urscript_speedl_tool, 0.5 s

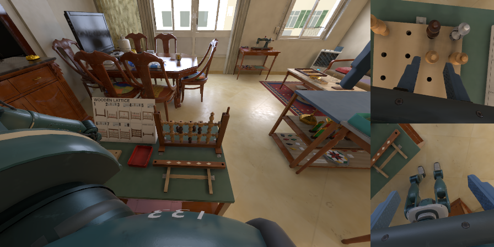R 306 72 156, 0 100 0, 86 0 -51, 110. L -522 563 419, -42 90 8, 19 1 98, 38. Base. Head 31 41. Camera 662, 0 65 76, 100 0 0

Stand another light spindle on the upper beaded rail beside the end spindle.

speedl(in_tool([0.000, 0.000, 0.000, 0.00, 0.00, 0.00]), a=5) # right
rq_move(0) # right
speedl(in_tool([-0.009, 0.000, 0.024, 0.04, -0.01, -0.09]), a=5) # left
rq_move(166) # left
set_base([0.000, 0.000, 0.000])
set_head([0.00, 0.00])
